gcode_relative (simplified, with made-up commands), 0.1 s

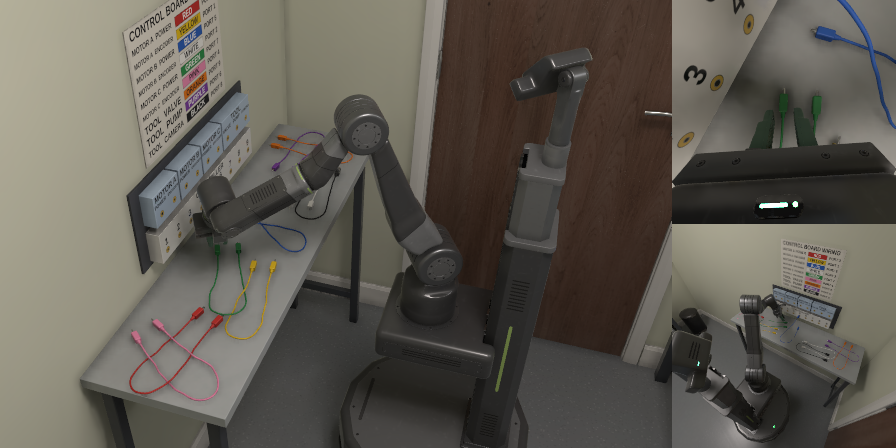R 590 115 57, 24 -37 -90, -84 -55 0, 25. Base. Camera -84 1382 1177, 22 -77 -60, -96 -29 1

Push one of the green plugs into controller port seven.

G91 G1 X1.9 Y-2.3 Z-5.3
